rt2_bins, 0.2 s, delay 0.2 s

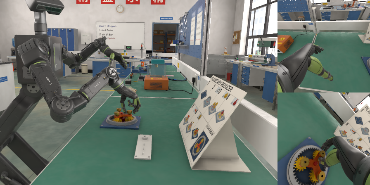R 488 -177 67, 0 0 -100, 100 2 0, 31, tips 15 24 124, 23 70 125, 6 70 125, -10 41 63, -22 40 58. L 438 273 253, 12 -53 -84, -98 -21 -1, 96, tips 15 12 123, 21 -106 124, 4 -106 125, -13 -107 122, -28 -104 102. Base. Camera 399 -1333 399, 11 97 -20, 99 -11 2

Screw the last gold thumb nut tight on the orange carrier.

0 128 128 128 128 126 155 194 128 131 128 128 124 128 128 124 128 128 128 129 128 128 128 128 128 128 128 128 128 0 128 128 128 128 128 128 128 128 128 128 128 128 128 128 128 128 128 128
